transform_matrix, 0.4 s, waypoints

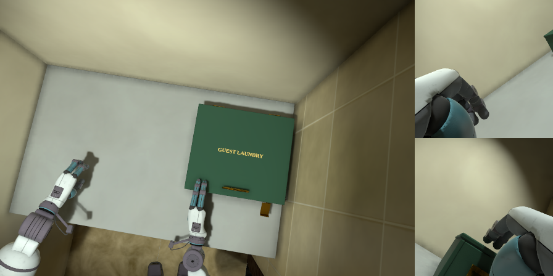R 590 -227 96, 81 -15 -57, 56 -10 82, 116, tips 21 -12 152, 30 124 155, 6 124 155. L 676 238 143, 40 -14 -91, -86 29 -42, 46, tips 21 -25 153, 30 -90 154, 6 -91 155. Base. Camera 629 -265 1330, 15 0 -99, -2 -100 0
right matrix: 0.180 0.559 0.809 0.590 0.984 -0.099 -0.150 -0.227 -0.003 0.823 -0.568 0.096; gripper: 0.116; thumb: 0.021 -0.012 0.152; index: 0.030 0.124 0.155; middle: 0.006 0.124 0.155
left matrix: -0.317 -0.859 0.402 0.676 -0.948 0.287 -0.136 0.238 0.001 -0.424 -0.905 0.143; gripper: 0.046; thumb: 0.021 -0.025 0.153; index: 0.030 -0.090 0.154; middle: 0.006 -0.091 0.155
base: 0.000 0.000 0.000

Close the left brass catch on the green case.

right matrix: 0.179 0.568 0.803 0.590 0.984 -0.105 -0.145 -0.227 0.002 0.816 -0.578 0.107; gripper: 0.100; thumb: 0.022 -0.002 0.154; index: 0.030 0.123 0.155
left matrix: -0.317 -0.859 0.402 0.676 -0.948 0.287 -0.136 0.238 0.001 -0.424 -0.906 0.142; gripper: 0.045; thumb: 0.022 -0.024 0.153; index: 0.029 -0.091 0.155; middle: 0.006 -0.090 0.154
